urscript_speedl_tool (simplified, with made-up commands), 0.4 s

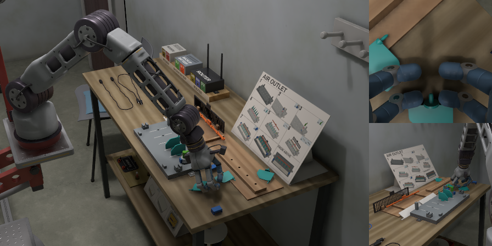R 84 965 1175, 37 91 -16, -28 -5 -96, 18, tips 18 -17 130, 18 17 131, -18 17 131, -18 -17 131. Base. Camera 980, -1 52 85, 100 1 0

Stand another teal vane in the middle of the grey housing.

speedl(in_tool([0.003, 0.007, -0.037, -0.06, 0.10, 0.00]), a=5)
rq_move(228)
set_thumb([0.000, 0.005, -0.004])
set_index([0.000, -0.007, -0.005])
set_middle([0.000, -0.007, -0.005])
set_ring([0.000, 0.008, -0.005])
set_base([0.000, 0.000, 0.000])
